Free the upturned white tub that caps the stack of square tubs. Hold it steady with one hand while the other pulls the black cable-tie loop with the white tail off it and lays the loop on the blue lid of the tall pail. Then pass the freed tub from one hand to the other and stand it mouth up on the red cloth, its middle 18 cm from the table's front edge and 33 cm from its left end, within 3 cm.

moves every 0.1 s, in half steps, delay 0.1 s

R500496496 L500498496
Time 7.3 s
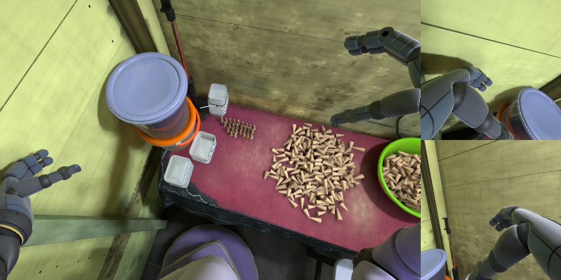C570 R541564293430560540522465591082t517489604i526592607m507592607e570616226 L420594274542552574591469471083t517511604i526408607m507408607e390616190

L500498498
L504498504502502502500
L513498515506506506500
L523502527509508510500
L534504536511512513500
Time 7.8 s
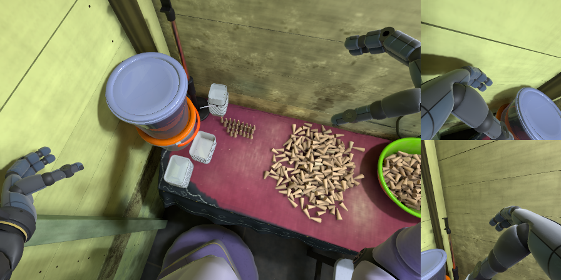C570 R541564293430560540522465591082t517489604i526592607m507592607e570616226 L421594276542552574591472468083t517511604i526408607m507408607e390616191

L544506544513516519500
L555508549515520523500
L565512553519524527500
L575516552522528533500
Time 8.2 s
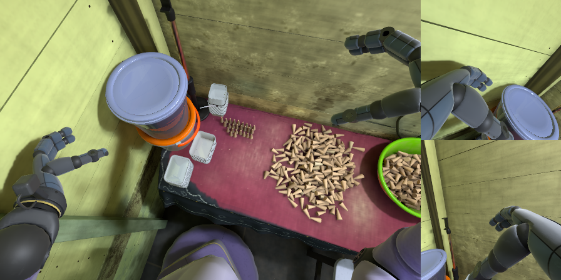C570 R541564293430560540522465591082t517489604i526592607m507592607e570616226 L431596286544551574589488456083t517511604i526408607m507408607e393614195

L583520548522532537500
L588526543522536541500
R498498496 L594532537524538543500
L594538527524540545500
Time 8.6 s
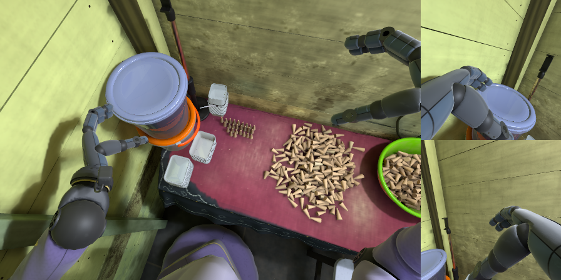C570 R542564293430560540522465591082t517489604i526592607m507592607e570616226 L449601297547552572575519437083t517511604i526408607m507408607e397611200

L593546517522542547500
L585552510520544547500
L576558502519544547500
L566558497516540543500
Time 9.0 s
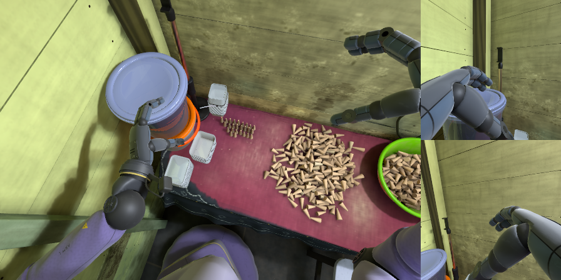C570 R541564293430560540522465591082t517489604i526592607m507592607e570616226 L470612302550557566540552425083t517511604i526408607m507408607e402608204

L556558491514538541500
L541552488512534535500
L529546488508528532500
L521536489505522524500
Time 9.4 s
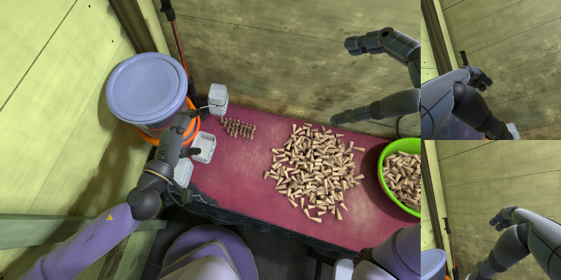C570 R541564293430560540522465591082t517489604i526592607m507592607e570616226 L482625301548565558500567426083t517511604i526408607m507408607e406605207

L514526491505516518500
L506514492503510510500
L502502496500504504500
hold
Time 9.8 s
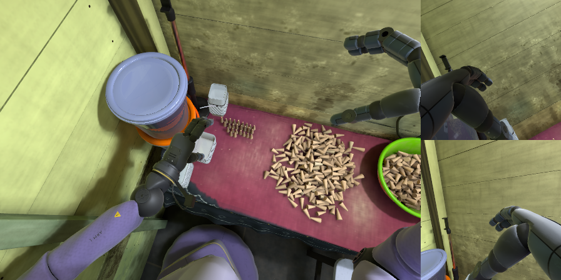C570 R541564293430560540522465591082t517489604i526592607m507592607e570616226 L485632299546570555481568429083t517511604i526408607m507408607e407604208

L500498496
L498498496
hold
hold
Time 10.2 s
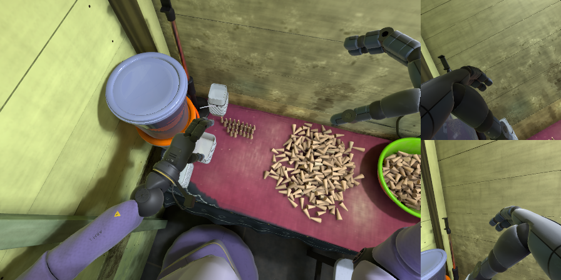C570 R541564293430560540522465591082t517489604i526592607m507592607e570616226 L485632299546570554480568429083t517511604i526408607m507408607e407603208

L500494496
L498494494
L498494494
hold
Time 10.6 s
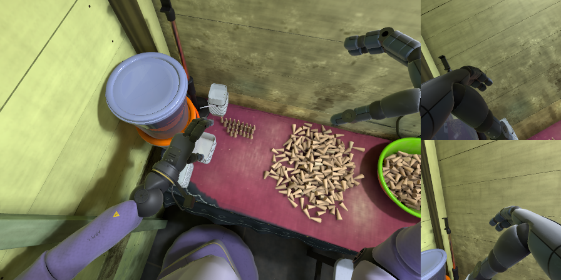C570 R541564293430560540522465591082t517489604i526592607m507592607e570616226 L485631299546570554480568429083t517511604i526408607m507408607e407603208

hold
hold
R498500502502498496500
R497504510504494494500
R495512520507490488500
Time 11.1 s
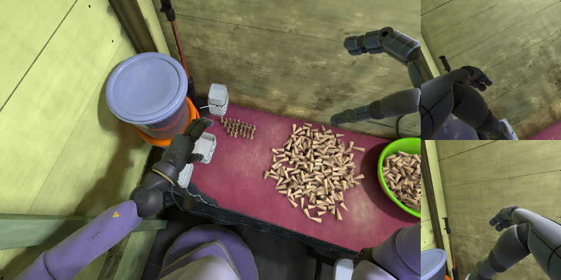C570 R541564293431560540522465591082t517489604i526592607m507592607e570616226 L485631299546570554480568429083t517511604i526408607m507408607e406603208

R494520530511486481500
R490524539515482477500
R488526545515480473500
R488528547517478473500
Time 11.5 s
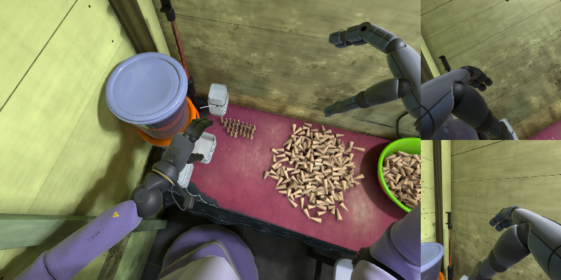C570 R541568299434565538510457590082t517489604i526592607m507592607e570616227 L485631299546570554480568429083t517511604i526408607m507408607e406603208

R490530547517478473500
R490530547517480473500
R488528547517480471500
R486528545517480471500
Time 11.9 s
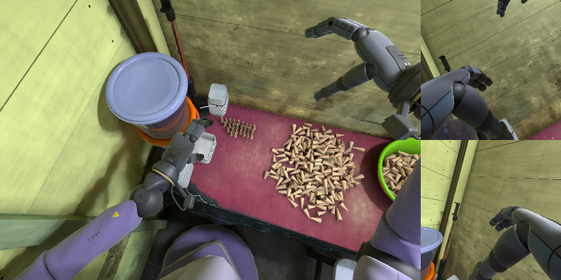C570 R538576311443574536483447583082t517489604i526592607m507592607e571614230 L485631299546570554480568429083t517511604i526408607m507408607e406603208

R484530543517480473500
R478534535517480471500
R467538528517482471500
R455542518516486469500
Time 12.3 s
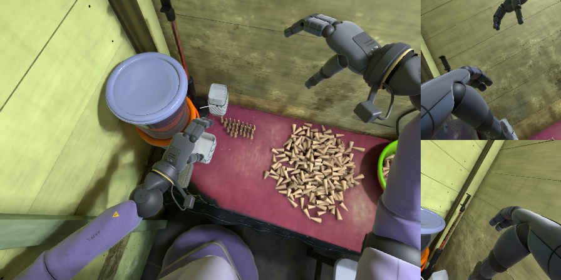C570 R535584321454581537459443572082t517489604i526592607m507592607e573611235 L485631299546570554480568429083t517511604i526408607m507408607e406603208

R448546509518488469500
R444546505518488469500
R442548505518488469500
R440548505518488469500e482510507
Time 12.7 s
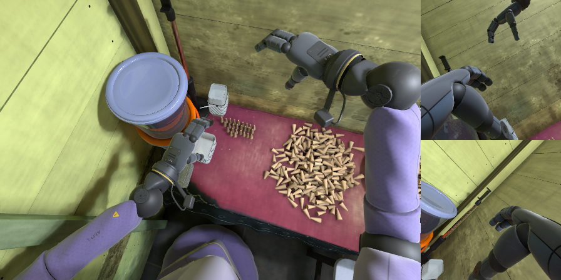C570 R525594325469584544440447560082t517489604i526592607m507592607e572611236 L485631299546570554480568429083t517511604i526408607m507408607e406603208

R442548507518488469500
R446544511518488469500
R451542517516486469500
R457540522514486467500
